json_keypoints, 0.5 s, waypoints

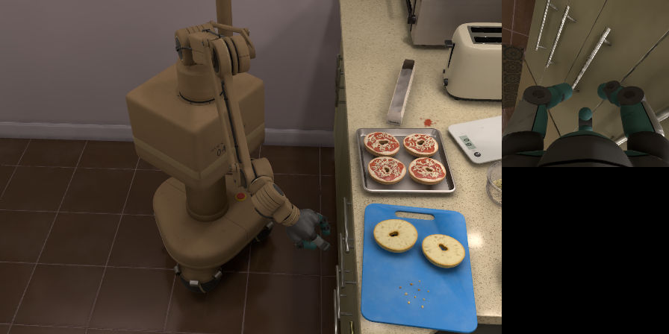R 672 -211 728, 54 39 -74, 61 43 67, 41, tips 0 -31 119, 26 15 120, -27 16 120. Camera 1292 -1218 2094, -48 56 -68, 77 63 -3
{"arm": {"points": [606.8, -258.3, 817.3, 653.3, -224.5, 707.6, 690.5, -198.1, 748.6], "thumb": [0.0, -31.4, 119.3], "index": [26.5, 15.3, 119.7], "middle": [-27.0, 15.6, 119.5]}}

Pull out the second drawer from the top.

{"arm": {"points": [656.0, -224.1, 750.5, 702.4, -190.8, 640.5, 739.9, -164.1, 681.9], "thumb": [0.0, -31.6, 119.4], "index": [27.0, 15.3, 119.9], "middle": [-26.9, 15.2, 119.9]}}
